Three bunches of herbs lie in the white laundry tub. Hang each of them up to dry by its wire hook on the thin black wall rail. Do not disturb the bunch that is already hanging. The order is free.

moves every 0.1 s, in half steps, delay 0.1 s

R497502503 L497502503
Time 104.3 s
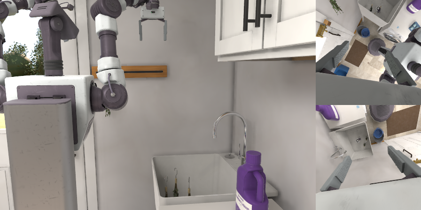C510 R494475550500600500400500491104e444449509 L392474549529594516537504407104e332452505

R497506503 L497508503
R497520503e517514493 L497522503e521510492
R497538503e517532493 L497538503e519528493
R495552504e516542491 L497552503e521540492
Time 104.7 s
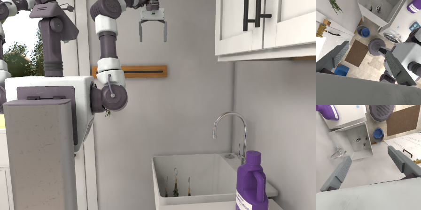C510 R494478550500600500400500491104e444450509 L392477549529594516537504407104e332453504

R495556505e516540489 L495558505e522538490
R495552505e516540491 L495554504e522538490
R497542503e517542495 L497542503e517538493
R498526501e518538499 L496528501e511536495
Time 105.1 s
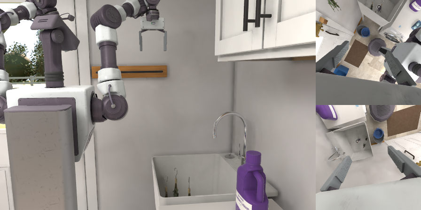C510 R494488550500600500400500491104e444459508 L391487550529594516537504407104e333462504

Re520518497
R497502503
hold
hold
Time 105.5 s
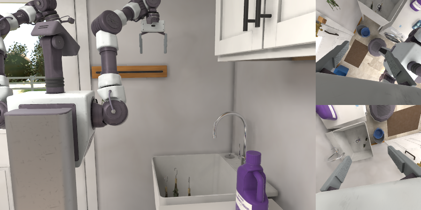C510 R494490550500600500400500491104e444464509 L391489549529594516537504407104e332467505

hold
R499504504495496495460
R503506503489490491460
R510512506484482486460
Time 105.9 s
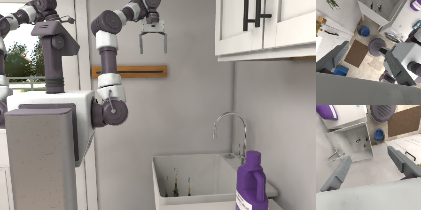C510 R495490550502600498401501489100e444465510 L392489549529594516537504407104e332467505

R519522509481476484460
R530536517480472487460
R537546523478468489461
R543556529479466493500
